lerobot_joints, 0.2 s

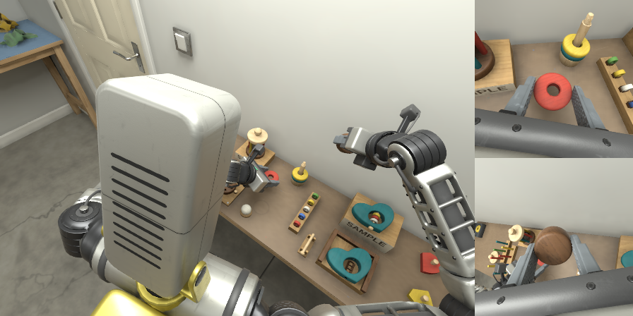R joints 109 66 -69 110 -84 79 -135, 471 -236 306, 65 34 -68, 19 -94 -29, 48. L joints 69 21 -76 114 -146 73 54, 472 -63 66, 63 -45 -64, -59 -81 -1, 54. Torso joints 362. Base. Camera -24 -142 736, 60 24 -77, 41 -91 3
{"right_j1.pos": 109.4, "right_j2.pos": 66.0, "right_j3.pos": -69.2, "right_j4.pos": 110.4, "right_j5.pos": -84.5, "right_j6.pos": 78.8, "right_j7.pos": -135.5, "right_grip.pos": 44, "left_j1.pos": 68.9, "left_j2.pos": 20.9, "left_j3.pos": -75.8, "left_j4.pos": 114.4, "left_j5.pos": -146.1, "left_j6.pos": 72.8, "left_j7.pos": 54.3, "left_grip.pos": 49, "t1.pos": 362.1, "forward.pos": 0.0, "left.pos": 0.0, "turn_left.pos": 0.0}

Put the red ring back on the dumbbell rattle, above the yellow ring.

{"right_j1.pos": 109.4, "right_j2.pos": 66.0, "right_j3.pos": -69.2, "right_j4.pos": 110.4, "right_j5.pos": -84.5, "right_j6.pos": 78.8, "right_j7.pos": -135.5, "right_grip.pos": 28, "left_j1.pos": 74.0, "left_j2.pos": 17.1, "left_j3.pos": -72.6, "left_j4.pos": 109.1, "left_j5.pos": -138.2, "left_j6.pos": 72.1, "left_j7.pos": 48.3, "left_grip.pos": 44, "t1.pos": 362.0, "forward.pos": -0.1, "left.pos": 0.0, "turn_left.pos": 0.0}
